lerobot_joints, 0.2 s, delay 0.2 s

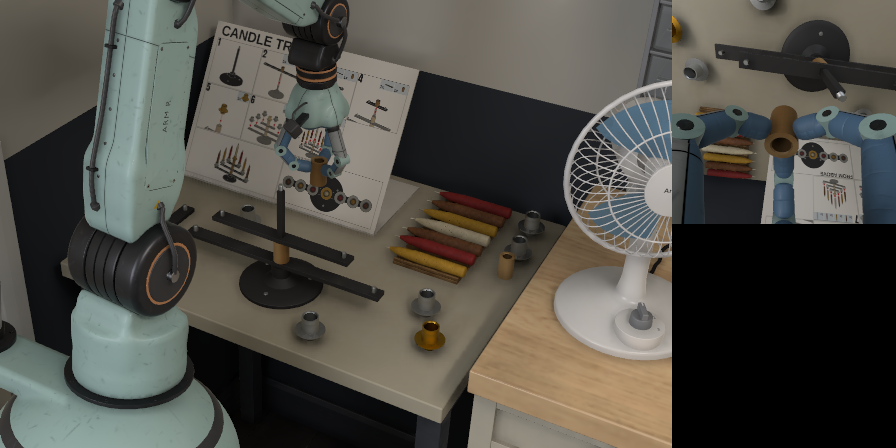R joints 5 -1 117 -1 53 -71, 363 -38 224, 1 -3 -100, 39 92 -2, 21, tips 0 -20 132, 15 8 132, -16 9 132. Torso joints 222. Base. Camera -848 -716 1039, 74 39 -55, 48 -88 2
{"j1.pos": 5.0, "j2.pos": -0.8, "j3.pos": 117.3, "j4.pos": -0.9, "j5.pos": 52.9, "j6.pos": -71.4, "grip.pos": 15, "thumb_x.pos": 0.0, "thumb_y.pos": -19.6, "thumb_z.pos": 131.7, "index_x.pos": 15.2, "index_y.pos": 8.1, "index_z.pos": 132.0, "middle_x.pos": -15.9, "middle_y.pos": 8.9, "middle_z.pos": 131.6, "t1.pos": 222.4, "forward.pos": 0.0, "left.pos": 0.0, "turn_left.pos": 0.0}

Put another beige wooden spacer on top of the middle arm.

{"j1.pos": -2.5, "j2.pos": -5.9, "j3.pos": 119.8, "j4.pos": -0.3, "j5.pos": 55.8, "j6.pos": -72.0, "grip.pos": 4, "thumb_x.pos": 0.0, "thumb_y.pos": -15.6, "thumb_z.pos": 129.1, "index_x.pos": 7.9, "index_y.pos": 5.0, "index_z.pos": 127.4, "middle_x.pos": -9.4, "middle_y.pos": 5.6, "middle_z.pos": 127.7, "t1.pos": 222.4, "forward.pos": 0.0, "left.pos": 0.0, "turn_left.pos": 0.0}
